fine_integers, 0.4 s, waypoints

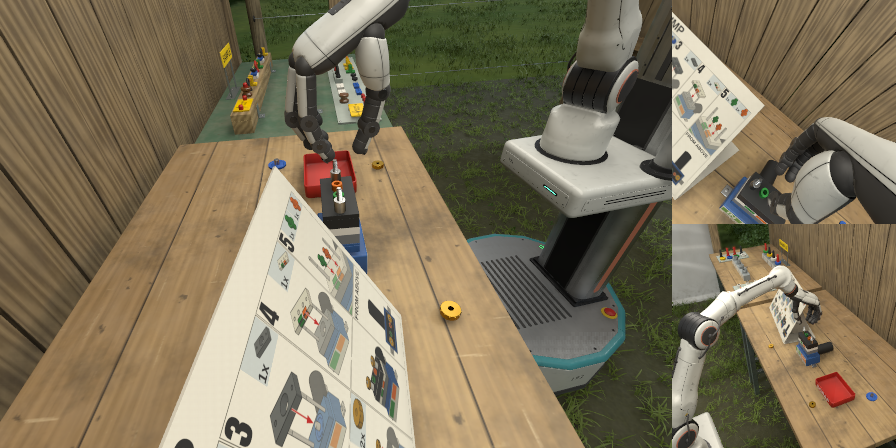R 739 264 230, -1 0 -100, 100 -2 -1, 26, tips 21 42 177, 30 90 178, 6 90 178, -18 91 173, -39 94 155. Camera 825 693 439, -12 -77 -63, -98 20 -6
73874,26386,23038,-22380,-21882,114,2638,2147,4249,17673,2951,8999,17850,571,9034,17778,-1755,9073,17282,-3921,9373,15530

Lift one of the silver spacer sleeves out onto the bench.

74977,28683,16735,-22355,-21892,22,1944,2147,4650,17673,2951,8449,17850,571,8633,17778,-1755,8673,17282,-3921,8923,15530
